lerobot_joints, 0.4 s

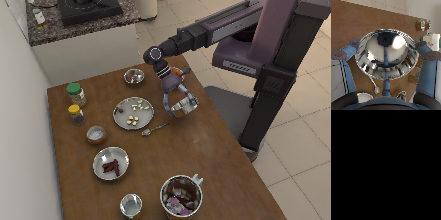R joints -58 46 64 49 -99 -38, 167 530 891, -71 26 -65, -1 92 38, 115, tips 0 -63 147, 54 35 147, -58 37 147. Torso joints 572. Camera -46 1189 1756, 26 -55 -80, -91 -41 -1
{"j1.pos": -57.9, "j2.pos": 45.9, "j3.pos": 64.0, "j4.pos": 48.7, "j5.pos": -99.1, "j6.pos": -38.1, "grip.pos": 81, "thumb_x.pos": 0.0, "thumb_y.pos": -63.4, "thumb_z.pos": 147.2, "index_x.pos": 54.2, "index_y.pos": 35.0, "index_z.pos": 146.7, "middle_x.pos": -58.3, "middle_y.pos": 37.1, "middle_z.pos": 146.8, "t1.pos": 571.7}

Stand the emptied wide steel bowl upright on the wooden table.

{"j1.pos": -59.4, "j2.pos": 18.0, "j3.pos": 35.8, "j4.pos": 27.9, "j5.pos": -94.8, "j6.pos": -39.3, "grip.pos": 70, "thumb_x.pos": 3.0, "thumb_y.pos": -45.4, "thumb_z.pos": 148.2, "index_x.pos": -0.5, "index_y.pos": 17.7, "index_z.pos": 135.7, "middle_x.pos": -6.0, "middle_y.pos": 17.3, "middle_z.pos": 140.8, "t1.pos": 572.6}
